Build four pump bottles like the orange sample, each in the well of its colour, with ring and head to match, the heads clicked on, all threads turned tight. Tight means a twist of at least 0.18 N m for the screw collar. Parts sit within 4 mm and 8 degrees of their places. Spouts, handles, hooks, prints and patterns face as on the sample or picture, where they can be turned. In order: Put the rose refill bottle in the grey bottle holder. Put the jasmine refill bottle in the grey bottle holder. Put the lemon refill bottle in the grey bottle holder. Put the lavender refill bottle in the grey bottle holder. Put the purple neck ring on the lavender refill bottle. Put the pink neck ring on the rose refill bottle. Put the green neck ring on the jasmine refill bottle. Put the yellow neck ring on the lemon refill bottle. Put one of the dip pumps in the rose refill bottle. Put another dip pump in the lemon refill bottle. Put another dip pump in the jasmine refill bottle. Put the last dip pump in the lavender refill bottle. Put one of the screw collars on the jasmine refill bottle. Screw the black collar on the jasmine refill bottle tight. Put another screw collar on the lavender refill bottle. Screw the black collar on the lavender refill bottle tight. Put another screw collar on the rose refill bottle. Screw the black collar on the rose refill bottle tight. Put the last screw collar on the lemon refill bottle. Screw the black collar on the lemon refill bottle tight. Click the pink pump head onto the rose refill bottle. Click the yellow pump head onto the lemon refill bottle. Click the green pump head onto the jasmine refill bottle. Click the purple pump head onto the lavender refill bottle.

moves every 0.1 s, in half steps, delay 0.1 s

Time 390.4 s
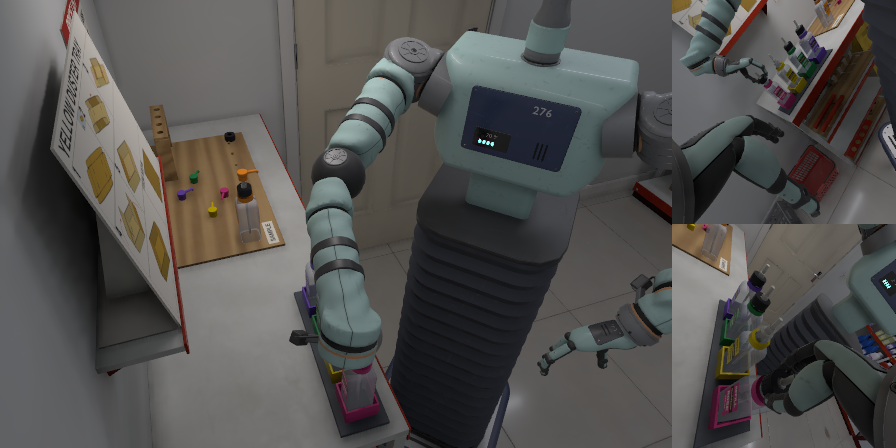C541 R514676370500600501547499588028t513519604i518560605m503560605e503619418 L601675364500600500600500504081t513510603i518411604m503410605e688596368

R498498504500604500500t501510498i499493498
R498498504500604500500t502508499i499494499m501497500
R498498504499604498500t502507499i500496499m501498500
R500498503499604498500t502506499
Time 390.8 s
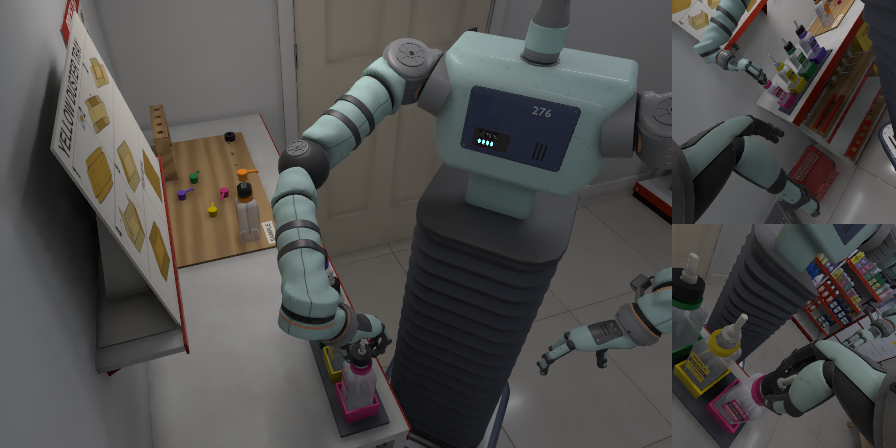C541 R514677370500600501595500531029t512518604i518559605m503560605e487622431 L601675364500600500600500504081t513510603i518411604m503410605e688596368

R500498503499604498500t501505499i500497499m500499499
R500498503497604500500t501504500i499498500
R498498501497602500500t501503500m500499500
R500498503499598498500t502507499i499496500m500498500
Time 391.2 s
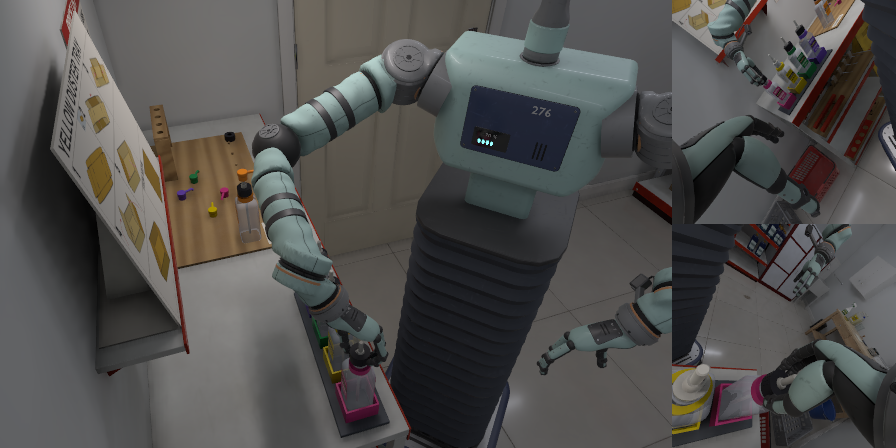C541 R514677370499600500588501453030t512517605i518560605m504560605e474623448 L601675364500600500600500504081t513510603i518411604m503410605e688596368

R501498504499590498500t502508498i500495499m500497500
R503498503499584498500t502506498i500496499m500498499
R501498502500584500500t501504499i500497499
R498498501500588500500e512530492
